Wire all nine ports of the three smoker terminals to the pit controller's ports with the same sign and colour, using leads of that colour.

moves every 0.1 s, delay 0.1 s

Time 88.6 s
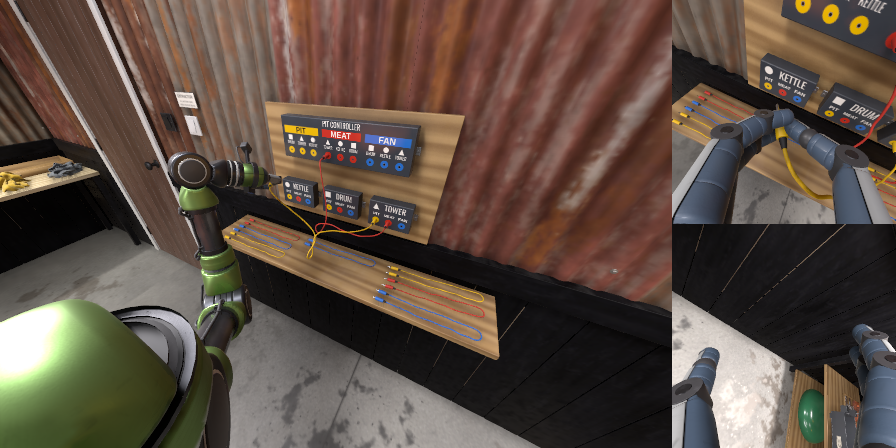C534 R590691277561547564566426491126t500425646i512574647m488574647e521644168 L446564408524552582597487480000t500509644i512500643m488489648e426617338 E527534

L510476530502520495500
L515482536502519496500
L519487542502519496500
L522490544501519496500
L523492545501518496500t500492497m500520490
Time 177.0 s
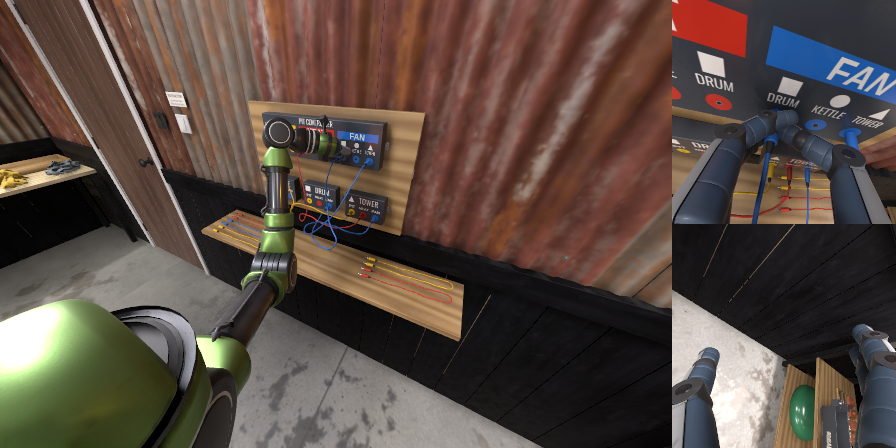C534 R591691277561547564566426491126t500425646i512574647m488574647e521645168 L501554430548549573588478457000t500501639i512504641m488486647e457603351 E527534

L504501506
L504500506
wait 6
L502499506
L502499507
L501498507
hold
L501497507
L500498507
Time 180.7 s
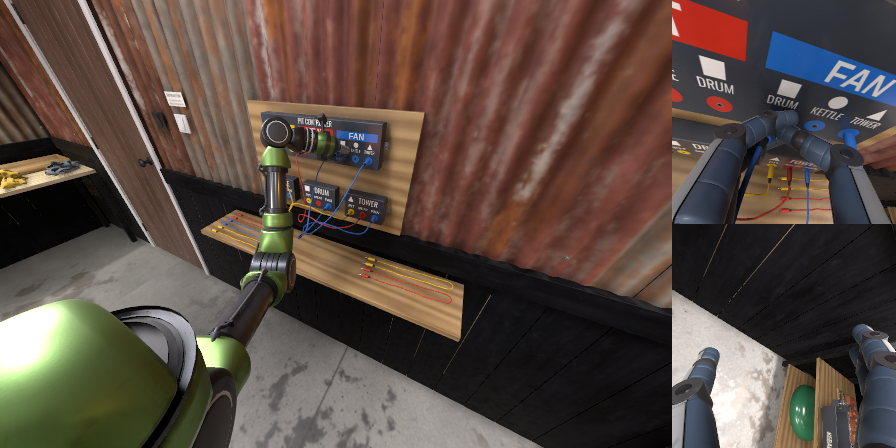C534 R590691277561547564567426491126t500425646i512574647m488574647e520644167 L500553429548548573587479456000t500499639i512504641m488496643e456603350 E527534

hold
hold
hold
hold
hold
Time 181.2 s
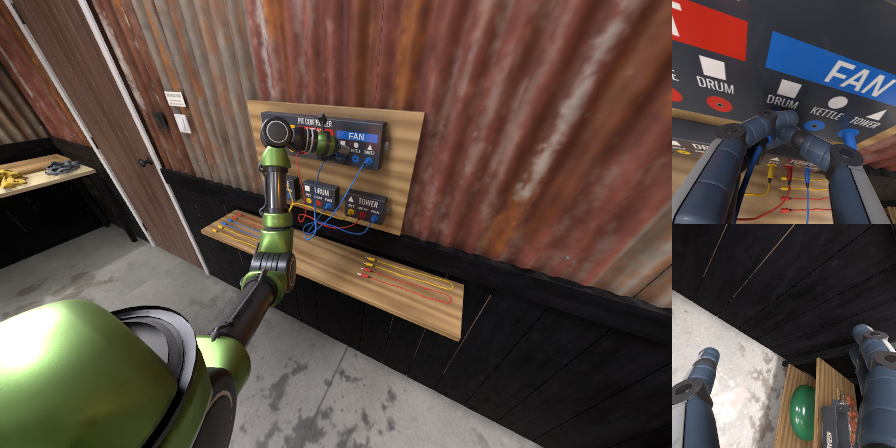C534 R590691276561547564567426491126t500425646i512574647m488574647e520644167 L500553429548548573587479456000t500499639i512504641m488496643e456603350 E527534

hold
hold
hold
hold
hold
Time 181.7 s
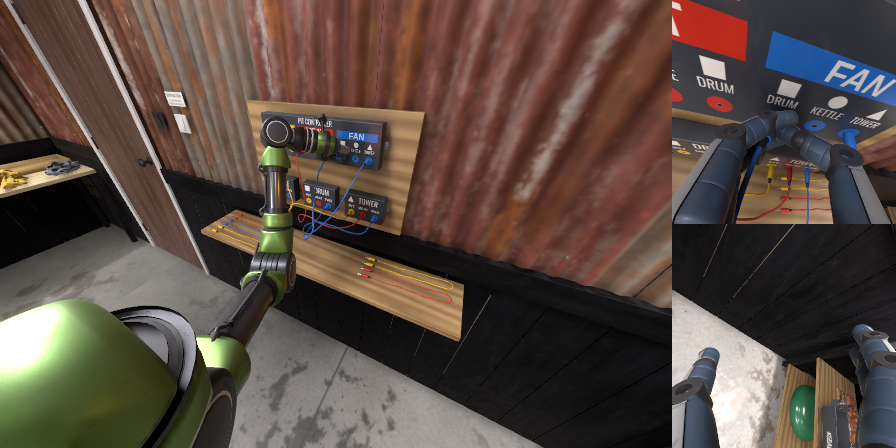C534 R590691276561547564567426491126t500425646i512574647m488574647e520644167 L500553429548548573587479456000t500499639i512504641m488496643e456603350 E527534

hold
hold
hold
hold
hold
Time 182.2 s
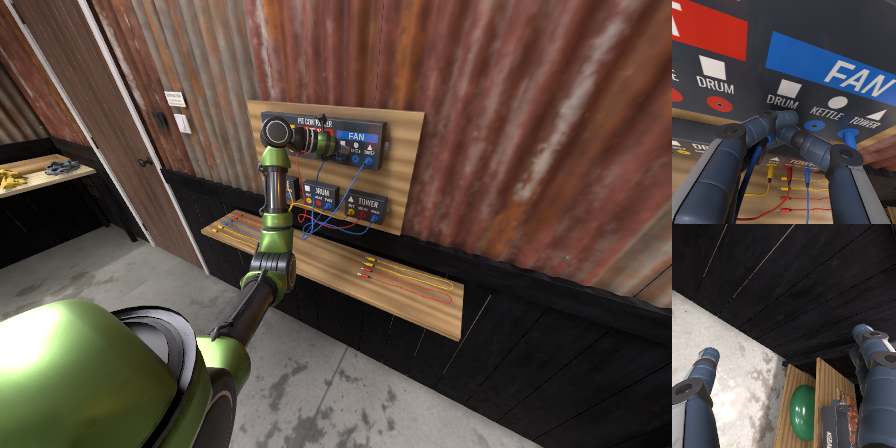C534 R590691276561547564567426491126t500425646i512574647m488574647e520644167 L500553429548548573587479456000t500499639i512504641m488496643e456603350 E527534

hold
hold
hold
hold
hold
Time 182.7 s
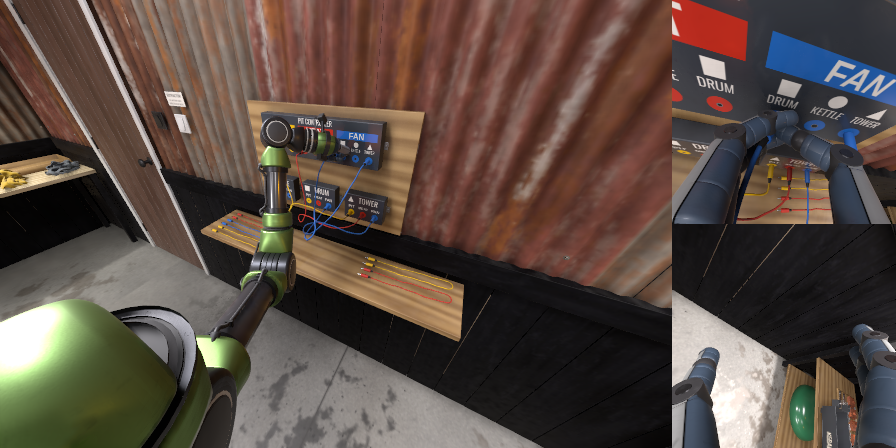C534 R590691276561547564567426491126t500425646i512574647m488574647e520644167 L500553429548548573587479456000t500499639i512504641m488496643e456603350 E527534

hold
hold
hold
hold
hold
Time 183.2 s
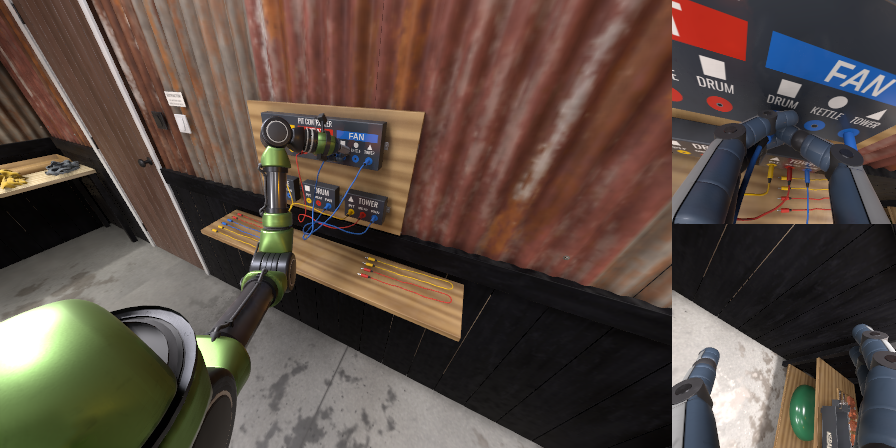C534 R590691276561547564567426491126t500425646i512574647m488574647e520644167 L500553429548548573587479456000t500499639i512504641m488496643e456603350 E527534

hold
hold
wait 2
L493499491
L488499482
L484500473t500480486i500515491m500519489
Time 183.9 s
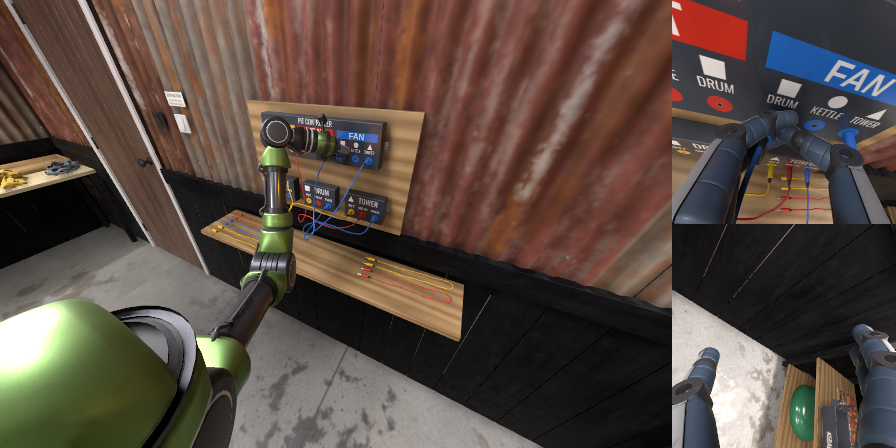C534 R590691276561547564567426491126t500425646i512574647m488574647e520644167 L499553428548548573588479457000t500499639i512504641m488497643e455604349 E527534

L485500470t500484490i500511494m500516492
L487499471t500488494i500508496m500512494
L489499475
L493499484m500514493
Lt500487492i500509495
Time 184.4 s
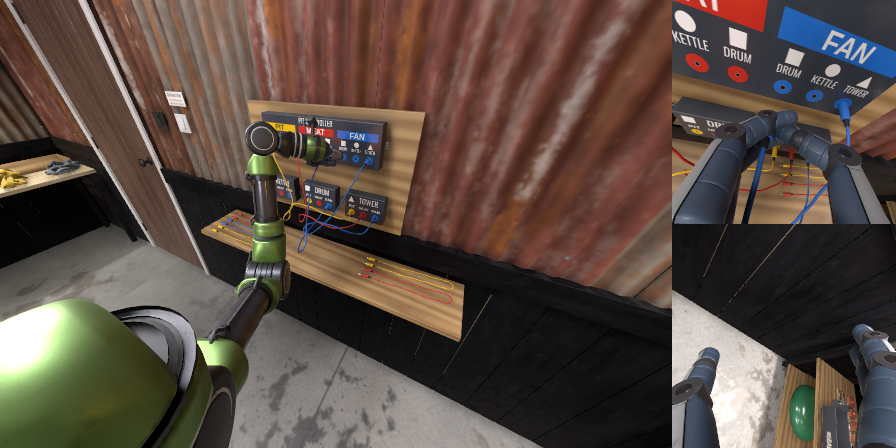C534 R590691276561547564566426491126t500425646i512574647m488574647e521644167 L494553417548548573588479457000t500499640i512504642m488496644e452608348 E527534

L499499497i500510495
Lm500515492
hold
hold
hold
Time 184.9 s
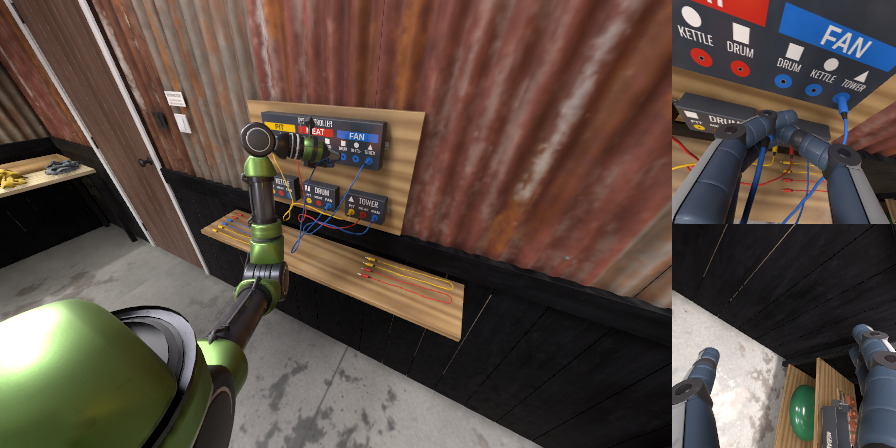C534 R590691276561547564566426491126t500425646i512574647m488574647e521644167 L493553416548548573588479457000t500499640i512504642m488496644e451609347 E527534

hold
hold
L495499488
L489500476
L480503465500497500500
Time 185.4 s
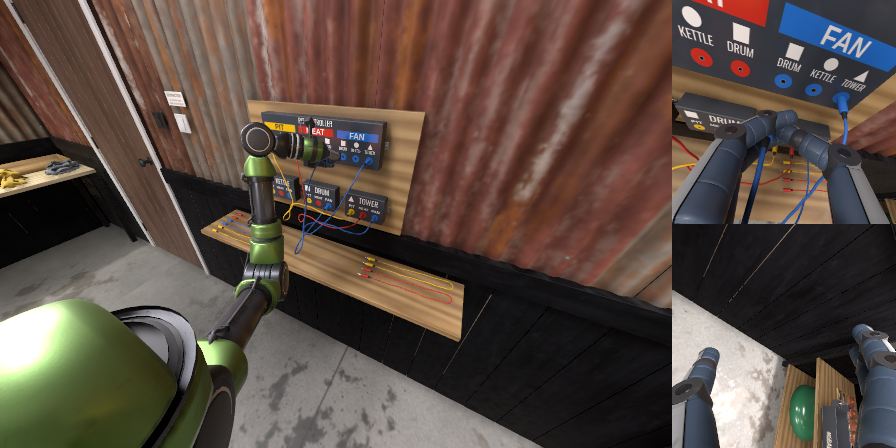C534 R590691276561547564566426491126t500425646i512574647m488574647e521644167 L493553415548548573588479457000t500499640i512504642m488496644e451609347 E527534

L474507459499494501500
L467516459498488502500
L463526461497483504500t500484490i500513493m500517491
L459536468496479505500t500481487i500515491m500520489
L458543475495479505500t500478484i500517489m500522487
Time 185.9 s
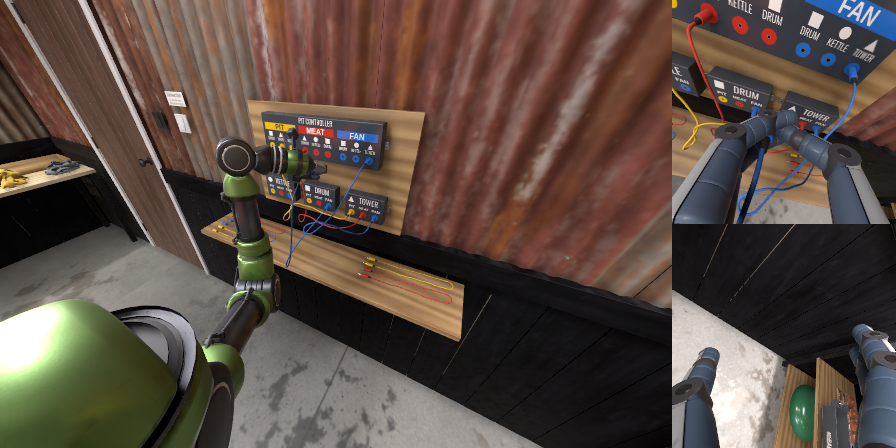C534 R590691276561547564566426491126t500425646i512574647m488574647e521644167 L479560398535551579594480471000t500499640i512504642m488497644e444620340 E527534

L458549485494480505500
L459553493493483504500i500517489
L461555501492485504500
L462556506492487503500t500483488i500513492m500518490
L463557508492487503500t500487492i500510495m500514493
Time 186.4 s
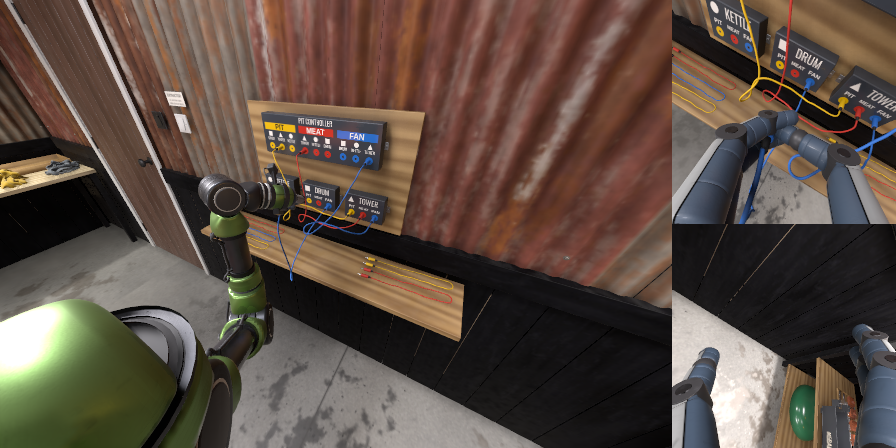C534 R590691277561547564566426491126t500425646i512574647m488574647e521644168 L462580394512559580599485496000t500498640i512505641m488497644e441633329 E527534

L463557509492488503500
L464557509492488504500
L464557509492488503500m500515492
L464557509492487503500
L463557509492487503500t500483489i500513493m500518490
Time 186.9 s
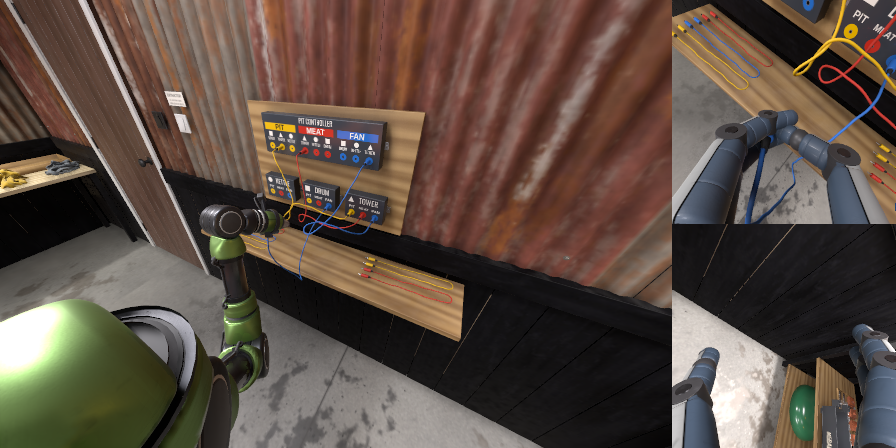C534 R590691277561547564566426491126t500425646i512574647m488574647e521644168 L444607399494569572598490518000t500498640i512504642m488497645e440646313 E527534

L464557510493487504500t500485491i500511494m500516491
L466557513493487504500t500482488i500514492m500519489
L474553522493485506500t500479485i500516490m500521487
L484547532493482509500t500478484i500517489m500522486
L500535543495481512500
